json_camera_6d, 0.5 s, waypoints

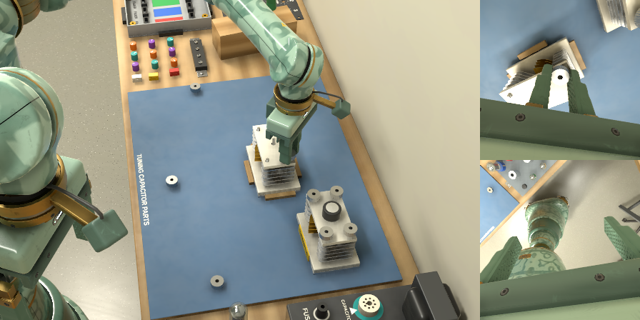R -178 115 654, 0 68 73, -30 70 -65, 110. L 92 -14 1247, 0 68 73, -50 63 -59, 22. Base. Camera 1864, 0 -68 -73
{"right": {"position": [-0.178, 0.115, 0.654], "rotation": [0.954, 0.221, -0.201, -0.298, 0.698, -0.651], "gripper": 0.110}, "left": {"position": [0.092, -0.014, 1.247], "rotation": [0.864, 0.369, -0.343, -0.504, 0.631, -0.589], "gripper": 0.022}, "base": [0.000, 0.000, 0.000]}

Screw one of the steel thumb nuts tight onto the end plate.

{"right": {"position": [-0.178, 0.115, 0.654], "rotation": [0.954, 0.221, -0.200, -0.298, 0.698, -0.651], "gripper": 0.110}, "left": {"position": [0.092, -0.014, 1.247], "rotation": [-0.136, 0.725, -0.675, -0.991, -0.100, 0.093], "gripper": 0.000}, "base": [0.000, 0.000, 0.000]}
